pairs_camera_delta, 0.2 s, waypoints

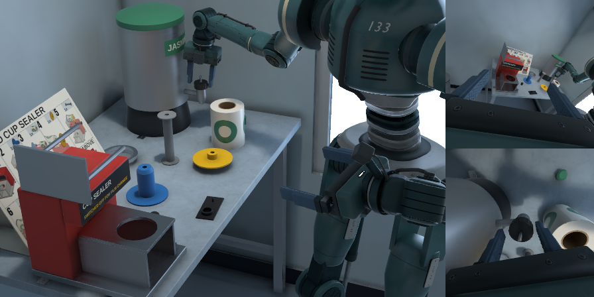R -71 -214 2358, -9 86 51, 96 22 -20, 58. L 143 40 1223, -72 -18 67, 64 -54 55, 110. Base. Camera 1114, -3 -88 -48

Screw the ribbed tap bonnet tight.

R: position x=+1 y=+0 z=+0 rotation rx=+2.0 ry=-18.5 rz=-10.9 grip=-26 | L: position x=+0 y=+0 z=+0 | base forward=+0 left=+0 turn_left=+0.0
